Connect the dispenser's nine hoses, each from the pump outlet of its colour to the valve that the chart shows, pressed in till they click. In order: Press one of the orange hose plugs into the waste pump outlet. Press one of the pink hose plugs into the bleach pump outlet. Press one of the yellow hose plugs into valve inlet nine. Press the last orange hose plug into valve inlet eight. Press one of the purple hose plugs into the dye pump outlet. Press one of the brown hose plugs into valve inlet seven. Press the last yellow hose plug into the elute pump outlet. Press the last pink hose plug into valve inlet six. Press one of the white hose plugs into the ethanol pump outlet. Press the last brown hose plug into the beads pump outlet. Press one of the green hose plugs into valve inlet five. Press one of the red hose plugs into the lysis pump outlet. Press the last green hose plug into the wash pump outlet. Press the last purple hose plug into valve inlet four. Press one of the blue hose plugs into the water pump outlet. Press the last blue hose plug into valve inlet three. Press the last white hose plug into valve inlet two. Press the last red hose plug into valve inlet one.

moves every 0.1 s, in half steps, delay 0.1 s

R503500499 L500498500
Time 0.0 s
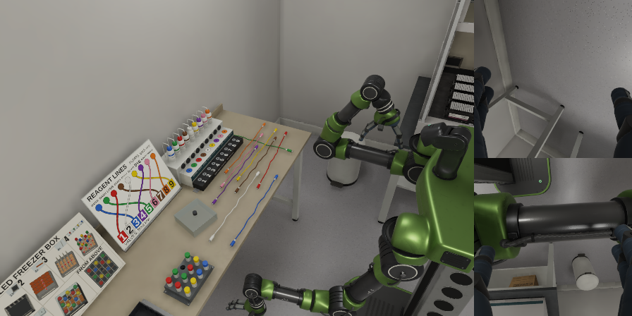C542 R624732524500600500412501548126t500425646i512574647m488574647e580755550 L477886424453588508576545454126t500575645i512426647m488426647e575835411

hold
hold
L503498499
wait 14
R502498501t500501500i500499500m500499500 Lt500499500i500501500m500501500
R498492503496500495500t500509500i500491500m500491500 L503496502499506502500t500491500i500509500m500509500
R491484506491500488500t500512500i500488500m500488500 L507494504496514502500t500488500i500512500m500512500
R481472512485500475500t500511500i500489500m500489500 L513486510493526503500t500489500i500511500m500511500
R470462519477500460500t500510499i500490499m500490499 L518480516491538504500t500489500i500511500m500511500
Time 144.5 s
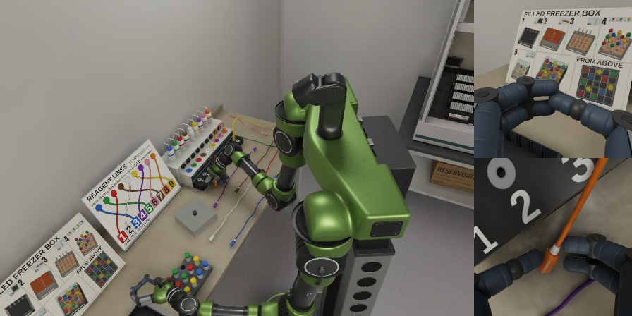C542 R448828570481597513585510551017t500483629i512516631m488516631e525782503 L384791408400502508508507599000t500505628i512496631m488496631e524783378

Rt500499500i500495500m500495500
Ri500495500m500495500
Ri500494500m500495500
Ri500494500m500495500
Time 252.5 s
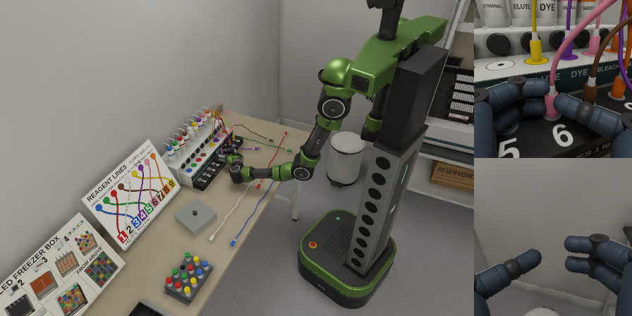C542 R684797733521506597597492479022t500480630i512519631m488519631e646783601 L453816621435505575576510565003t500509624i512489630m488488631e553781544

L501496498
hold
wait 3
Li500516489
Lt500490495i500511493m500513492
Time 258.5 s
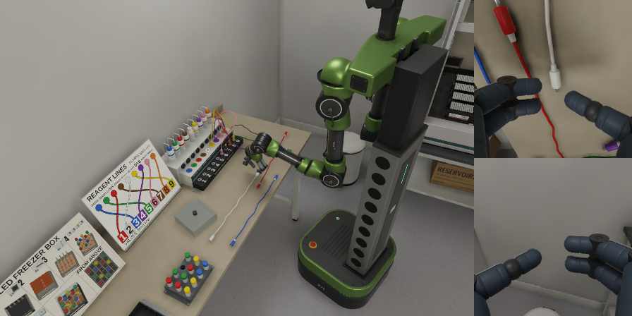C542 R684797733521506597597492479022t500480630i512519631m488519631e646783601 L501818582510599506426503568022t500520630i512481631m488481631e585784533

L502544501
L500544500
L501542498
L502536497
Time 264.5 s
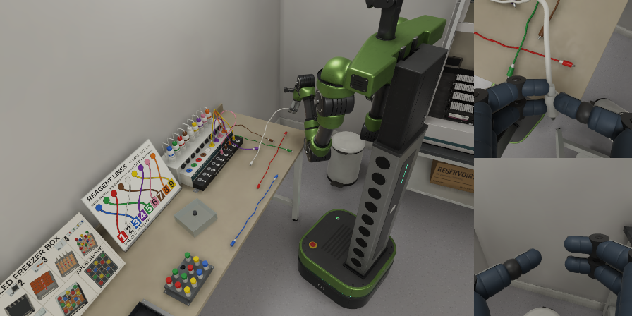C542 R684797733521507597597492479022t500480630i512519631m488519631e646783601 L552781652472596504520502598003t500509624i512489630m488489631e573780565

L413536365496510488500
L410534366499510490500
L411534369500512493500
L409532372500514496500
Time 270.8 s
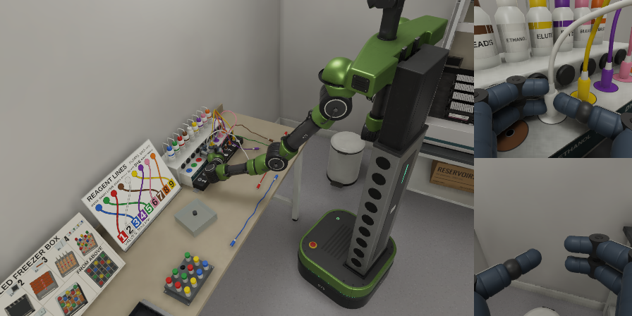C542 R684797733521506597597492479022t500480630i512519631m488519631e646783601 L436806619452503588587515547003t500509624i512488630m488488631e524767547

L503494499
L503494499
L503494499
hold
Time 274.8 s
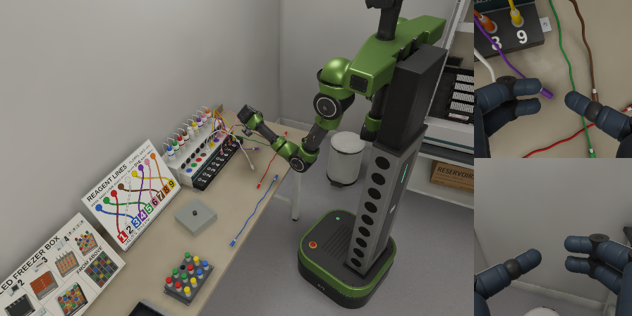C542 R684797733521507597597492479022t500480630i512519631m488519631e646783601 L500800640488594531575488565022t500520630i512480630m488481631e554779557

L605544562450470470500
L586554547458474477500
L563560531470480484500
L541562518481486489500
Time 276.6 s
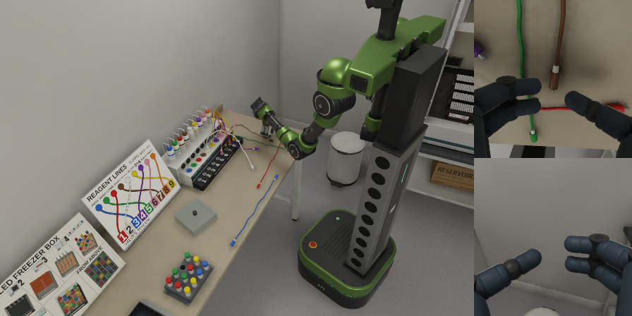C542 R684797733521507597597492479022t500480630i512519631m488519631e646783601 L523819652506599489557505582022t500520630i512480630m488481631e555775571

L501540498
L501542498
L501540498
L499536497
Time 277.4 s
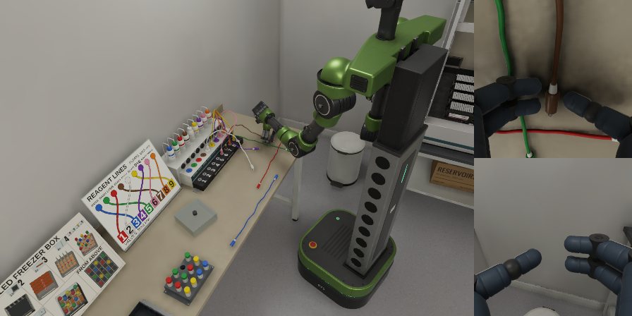C542 R684797733521507597597492479022t500480630i512519631m488519631e646783601 L523829652503599484559512580021t500518628i512480630m488481631e555774573

Li500505500m500505500
Lt500498502m500505500
Lt500498502i500505500m500505500
Lt500498503i500505500m500505500
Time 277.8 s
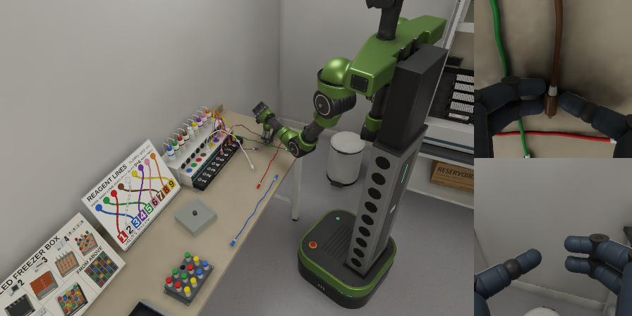C542 R684798733521507597597492479022t500480630i512519631m488519631e646783601 L523830653503599484559511580012t500514627i512485630m488485631e555774573

Lt500503503m500501500
Li500505501m500499500
Lt500499500i500502499m500504498
Lt500489494i500508495m500512494
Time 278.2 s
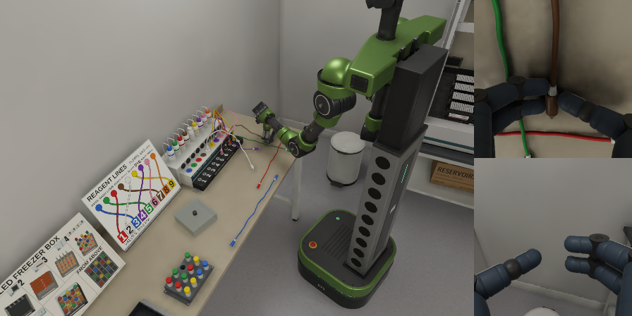C542 R684797733521507597597492479022t500480630i512519631m488519631e646783601 L523830652503599484559512580008t500513627i512489631m488486631e555774573

Lt500482487i500514490m500518489
Lt500481486i500516490m500518488
hold
L500504496t500484489m500518489
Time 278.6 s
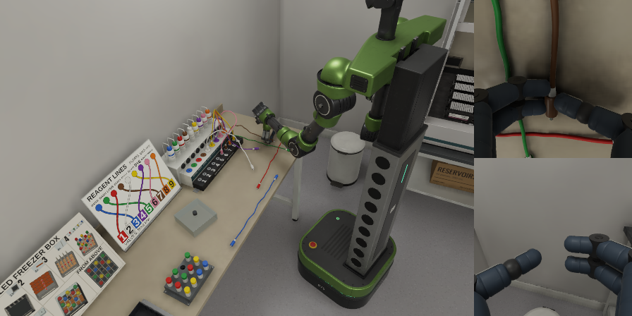C542 R684797733521507597597492479022t500480630i512519631m488519631e646783601 L523830652503599483559512580003t500509624i512490629m488488630e555774573

L500496496
L500486496
L500472496
L499460497
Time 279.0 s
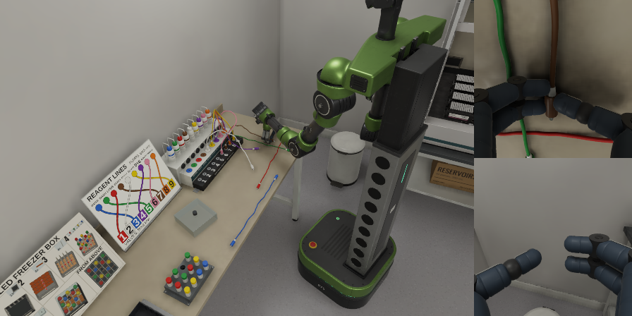C542 R684797733521507597597492479022t500480630i512519631m488519631e646783601 L523829652503599483559512580003t500509624i512489629m488488631e555774573

L501454498
L501454498
L501460498
L501470498
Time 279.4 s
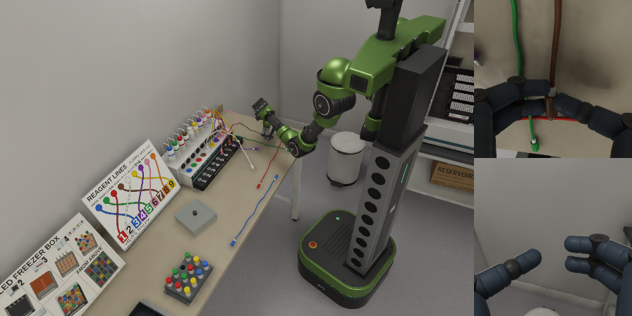C542 R684797733521507597597492479022t500480630i512519631m488519631e646783601 L523823652503599483559512580003t500509624i512489630m488488631e555774573

hold
L501490498
hold
hold
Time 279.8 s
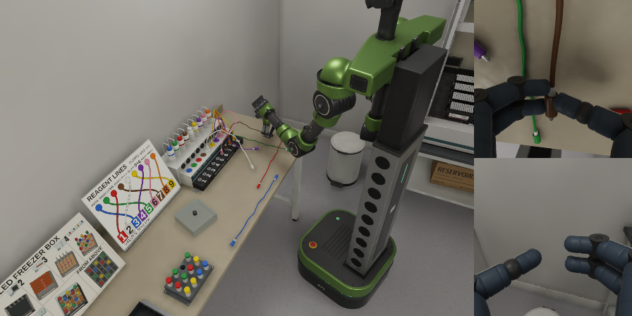C542 R684797733521507597597492479022t500480630i512519631m488519631e646783601 L523820652503599483559512580003t500509624i512489630m488488631e555774574

hold
hold
hold
L499500497
L498500496
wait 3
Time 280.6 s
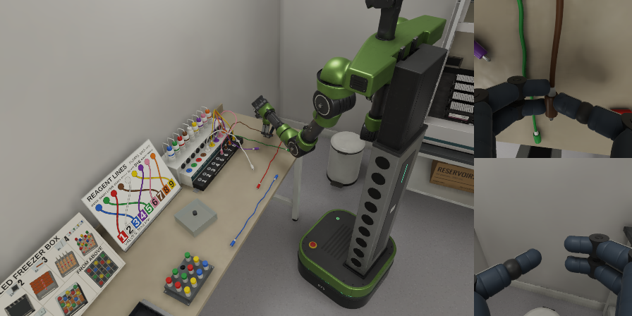C542 R684797733521507597597492479022t500480630i512519631m488519631e646783601 L523820652503599483559512580003t500509624i512489630m488488631e555774574

L501490498
L501480498
L499460497502500501500
L496444495503502502500
L487430487511504505500
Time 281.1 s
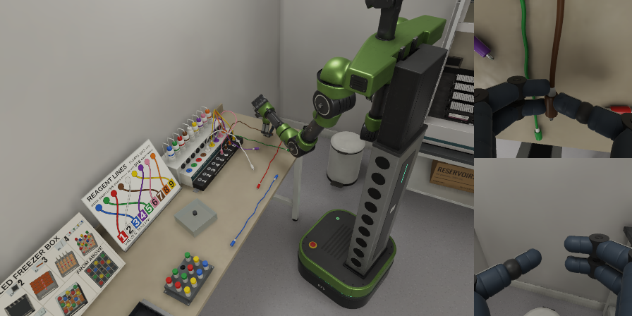C542 R684797733521507597597492479022t500480630i512519631m488519631e646783601 L522817652503599483559512580003t500509624i512489630m488488631e555774574

L475426476519508507500
L457432460530512511500
L438442444542516516500
L424454426552518522500
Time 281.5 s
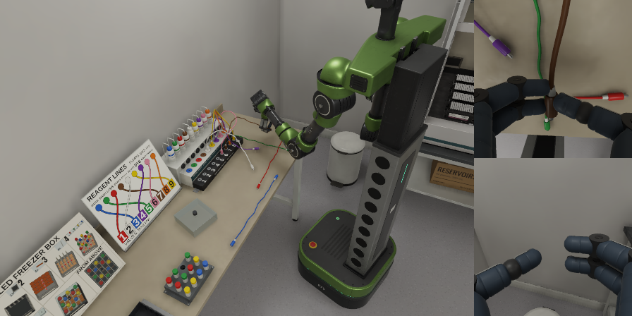C542 R684797733521507597597492479022t500480630i512519631m488519631e646783601 L519806649499600492561507579003t500509624i512489630m488488631e554775571

L410462413560520529500
L402466403562518537500
L398466398561516542500
L394468396559512545500
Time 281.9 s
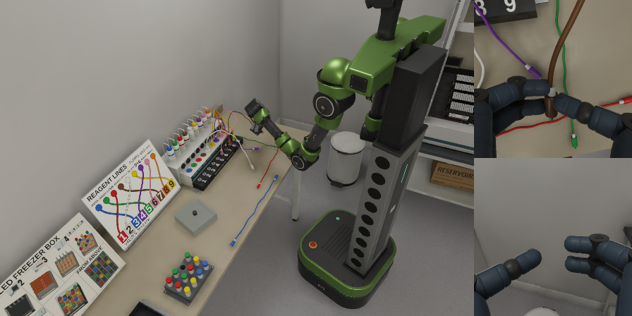C542 R684797733521506597597492479022t500480630i512519631m488519631e646783601 L505800638486596524569493572003t500509624i512489630m488488631e558780556

L391470394555510548500
L389472393553504551500
L388474395549500553500
L388476395548496555500
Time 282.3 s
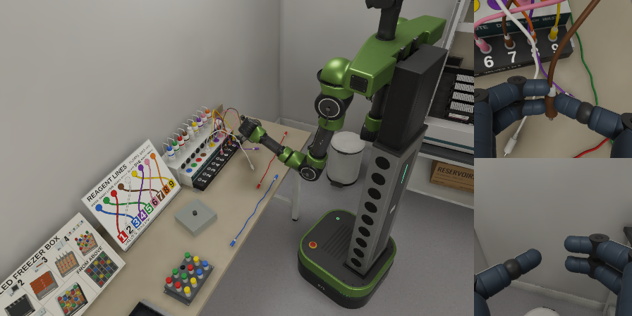C542 R684797733521506597597492479022t500480630i512519631m488519631e646783601 L487795622467578553576489564003t500509624i512489630m488488631e564783543

L388478395546494556500
L387480394543490556500
L387484397540486557500
L389488405536484557500
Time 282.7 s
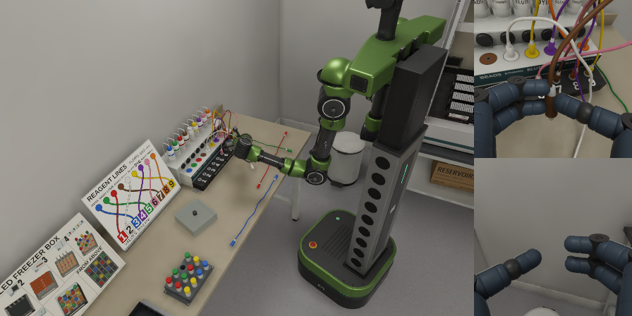C542 R684797733521506597597492479022t500480630i512519631m488519631e646783601 L469790606446548569577494564003t500509624i512489630m488488631e567784539

L395494418531484554500
L402502445524484545500
L411514474519486535500
L422526513513490524500
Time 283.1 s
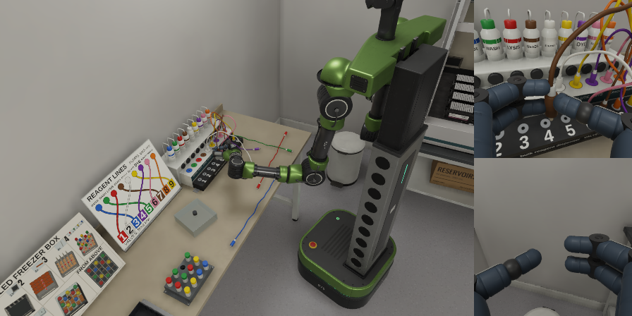C542 R684797733521506597597492479022t500480630i512519631m488519631e646783601 L451789593431517570572504569003t500509624i512489630m488488631e563783537

L434534544508492514500
L443540564
L453540570
L463536562
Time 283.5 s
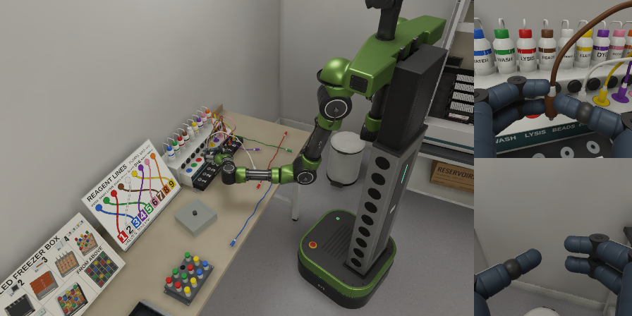C542 R684797733521506597597492479022t500480630i512519631m488519631e646783601 L438793597426506568568507573003t500509624i512489630m488488631e553781539

L470530550
L480522532
L489514519
L495508509
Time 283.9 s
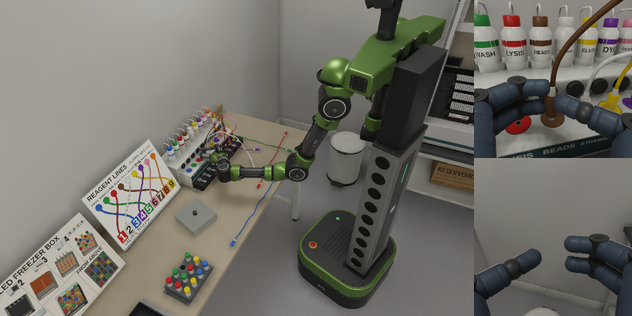C542 R684797733521506597597492479022t500480630i512519631m488519631e646783601 L433799606426505567567507574003t500509624i512489630m488488631e546779542

hold
hold
hold
hold
hold
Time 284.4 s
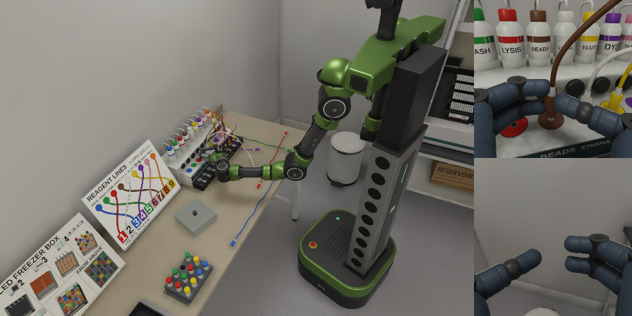C542 R684797733521506597597492479022t500480630i512519631m488519631e646783601 L432800607426506567567507574003t500509624i512489630m488488631e545778542

hold
L503498499
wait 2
L499500502501500503500
L495504504504500505500
L493508508
L493510508
L493510508
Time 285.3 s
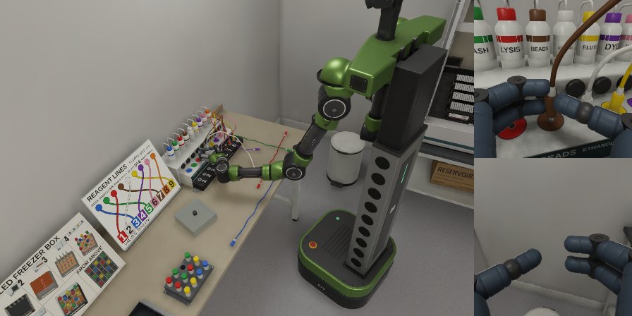C542 R684797733521506597597492479022t500480630i512519631m488519631e646783601 L431801608426503567567507574003t500509624i512489630m488488631e544778543

L494508506
L498510503
L500510500
L501514498
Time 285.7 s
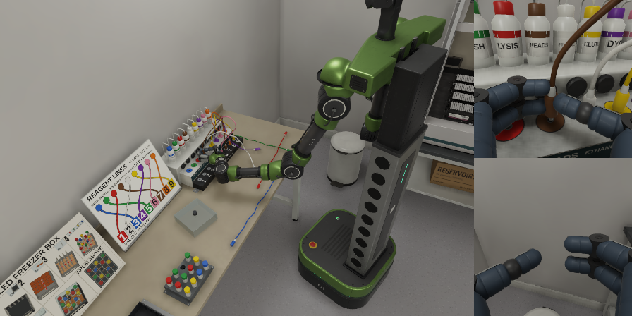C542 R684797733521506597597492479022t500480630i512519631m488519631e646783601 L430803609426503567567507574003t500509624i512489630m488487631e542777543

L503518499
L503524499
L503530499
L503534499
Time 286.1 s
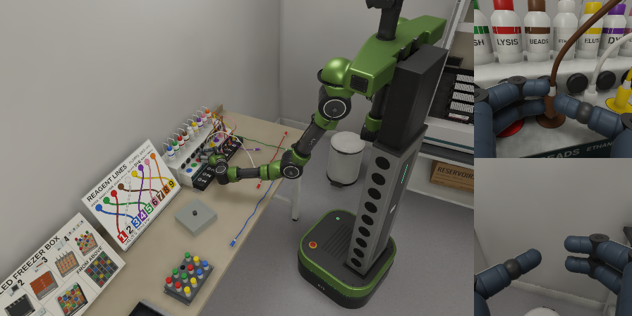C542 R684797733521506597597492479022t500480630i512519631m488519631e646783601 L430804609426502567567507574003t500509624i512489630m488487631e541777544

L503536499
L503532499
L504528498
L504516498
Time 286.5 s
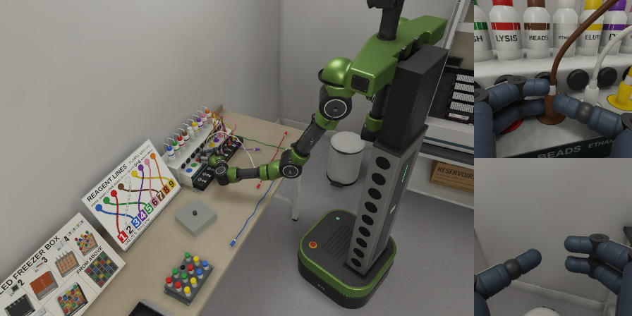C542 R684797733521506597597492479022t500480630i512519631m488519631e646783601 L430806609426502567567508574003t500509624i512489630m488487631e539776544

L504504498
L504498498
L504492498
hold
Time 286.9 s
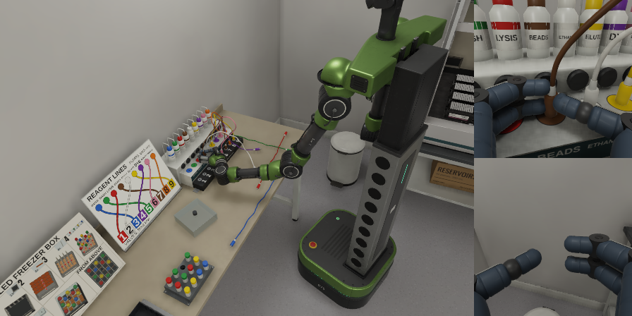C542 R684797733521506597597492479022t500480630i512519631m488519631e646783601 L430805609426503567567507574003t500509624i512489630m488487631e540776544

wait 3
Lt500485491m500519488
Lt500490495i500511493m500514491
Lt500502502i500500498m500503497
L503494499t500510505i500493500m500495499
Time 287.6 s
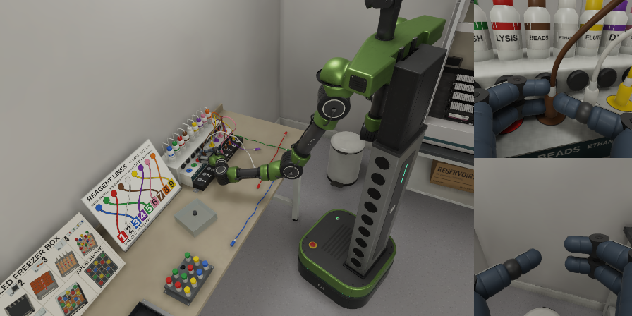C542 R683797733521506597597492479022t500480630i512519631m488519631e646783601 L430805609426503567567507574003t500509624i512489630m488487631e541777543

Lt500512505i500492500m500494499
Lt500511504i500492501m500493499
Lt500505502i500496501m500496500
Lt500501500
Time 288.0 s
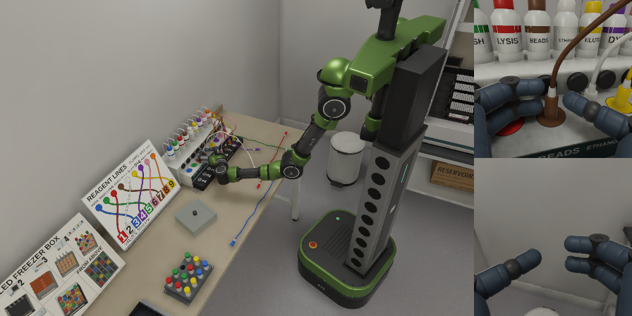C542 R684797733521506597597492479022t500480630i512519631m488519631e646783601 L430804609426503567567507574020t500520629i512482630m488482630e541777543

Lt500499500
L505496496m500501501
L510494492
L518488483
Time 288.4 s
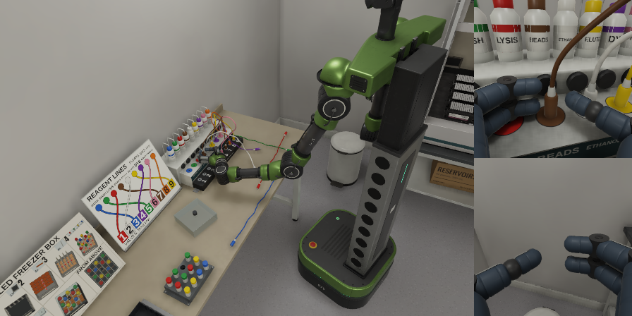C542 R684797733521506597597492479022t500480630i512519631m488519631e646783601 L430804609426503567567507574023t500520630i512481631m488481631e541777543

L525480471
L535466458
L543452444
L552440433500502500500
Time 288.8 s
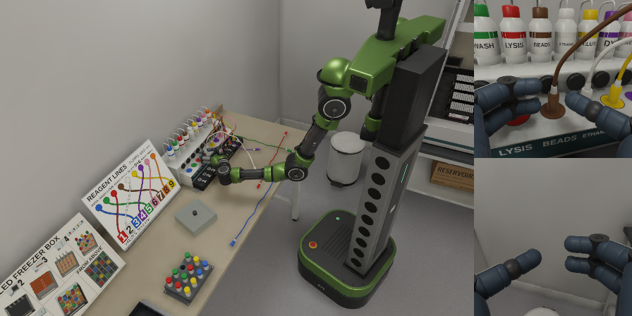C542 R684797733521506597597492479022t500480630i512519631m488519631e646783601 L434801604426503567567507574022t500520630i512481631m488481631e546779542

L559434430499502497500
L570434439498504492500
L583444456493504484500
L596460484487506471500
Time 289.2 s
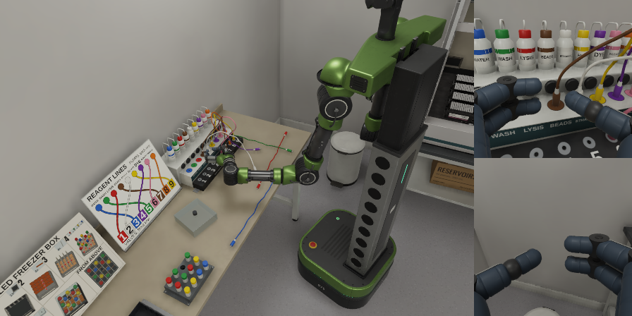C542 R684797733521506597597492479022t500480630i512519631m488519631e646783601 L444791594427506568568506573022t500520630i512481631m488481631e557782538

L609476510483508459500
L624490535477508449500
L633502550472508441500
L641510557467506438500
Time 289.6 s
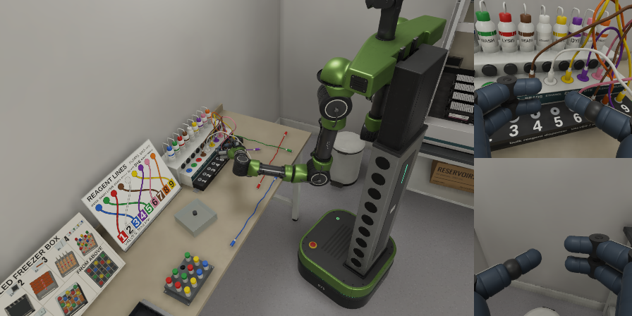C542 R684797733521506597597492479022t500480630i512519631m488519631e646783601 L461788596434528569572497570022t500520630i512481631m488481631e569784537

L643516561465506434500
L645520562462504435500
L645520562461502437500
L644522559459500440500
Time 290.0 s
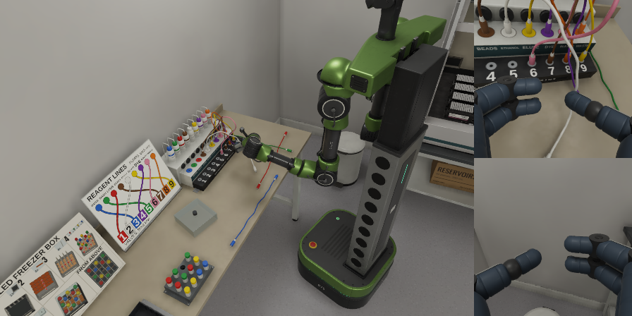C542 R684797733521506597597492479022t500480630i512519631m488519631e646783601 L484792606452562562571486569022t500520630i512481631m488481631e578784537

L644524559458498442500
L645526558454496444500
L646528556453494446500
L647528554449492448500
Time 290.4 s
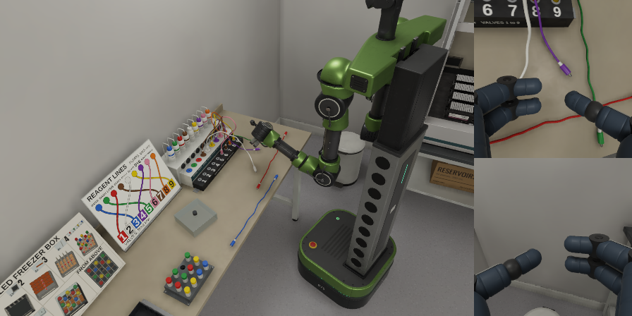C542 R684797733521507597597492479022t500480630i512519631m488519631e646783601 L507797615475587543564482574022t500520630i512481631m488481631e578784536

L647530551447490452500
L640534547447486456500
L631540542448484462500
L611550532455486470500
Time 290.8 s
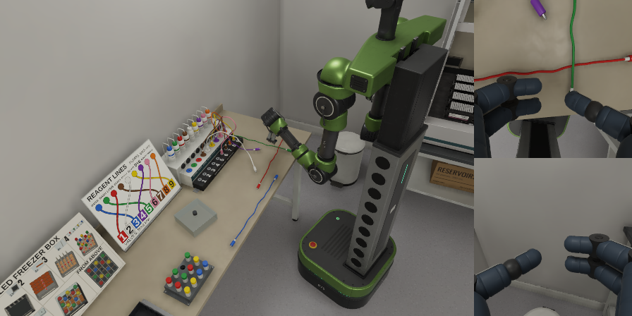C542 R684797733521507597597492479022t500480630i512519631m488519631e646783601 L531802623497599515556489582022t500520630i512481631m488481631e574784540

L590556524464488478500
L562560514476492485500
L538558507485494491500
L518550501
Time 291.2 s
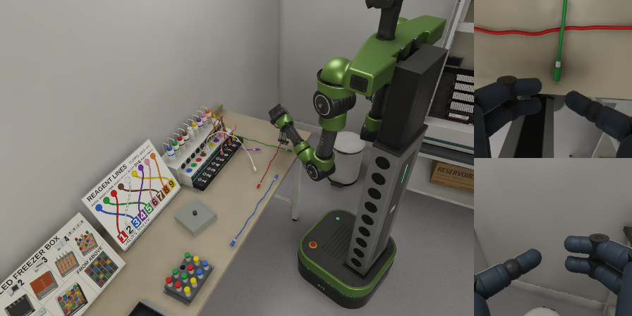C542 R684797733521507597597492479022t500480630i512519631m488519631e646783601 L545811627509600495550500587022t500520630i512481631m488481631e573784544

L508538498
L504522498
hold
hold
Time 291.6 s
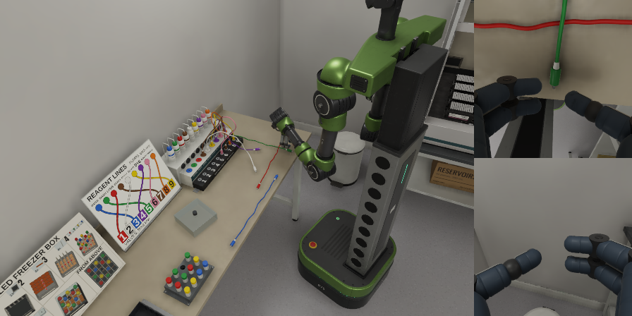C542 R684797733521507597597492479022t500480630i512519631m488519631e646783601 L546817627510599493549501587022t500520630i512481631m488481631e573784543

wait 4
L499500497
hold
hold
hold
L501504498
L501512498
